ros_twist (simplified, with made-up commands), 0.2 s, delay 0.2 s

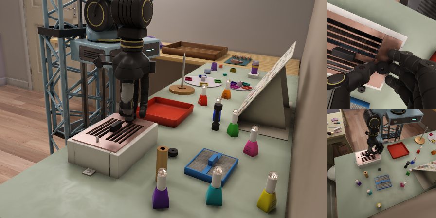R 438 -307 92, 0 1 -100, -46 89 1, 23, tips 0 -22 176, 30 19 178, 0 24 179, -30 19 178. Camera 921 -913 407, -49 79 -36, 84 54 6

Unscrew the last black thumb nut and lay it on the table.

twist: {linear: {x: 0.003, y: 0.005, z: 0.006}, angular: {x: -0.01, y: 0.00, z: 1.96}}
gripper: {position: 0.006}
thumb: {thumb_x: 0.000, thumb_y: 0.000, thumb_z: 0.000}
index: {index_x: 0.000, index_y: -0.007, index_z: -0.001}
middle: {middle_x: 0.000, middle_y: -0.012, middle_z: -0.002}
ring: {ring_x: 0.000, ring_y: -0.007, ring_z: -0.001}
